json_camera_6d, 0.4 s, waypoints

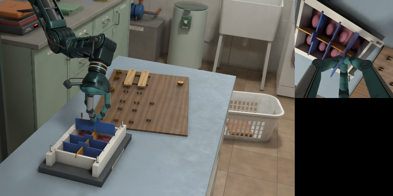R -176 64 1405, -6 93 36, 28 -33 90, 1, tips 0 -12 153, 6 3 152, -6 4 152. Base. Camera 800, 8 -90 -44
{"arm": {"position": [-0.176, 0.064, 1.405], "rotation": [-0.958, -0.154, 0.242, 0.281, -0.334, 0.900], "gripper": 0.001, "thumb": [0.000, -0.012, 0.153], "index": [0.006, 0.003, 0.152], "middle": [-0.006, 0.004, 0.152]}, "base": [0.000, 0.000, 0.000]}

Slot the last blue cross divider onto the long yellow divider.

{"arm": {"position": [-0.176, 0.069, 1.406], "rotation": [-0.956, -0.189, 0.226, 0.279, -0.336, 0.900], "gripper": 0.000, "thumb": [0.000, 0.003, 0.145], "index": [-0.010, -0.005, 0.141], "middle": [0.008, -0.004, 0.142]}, "base": [0.000, 0.000, 0.000]}
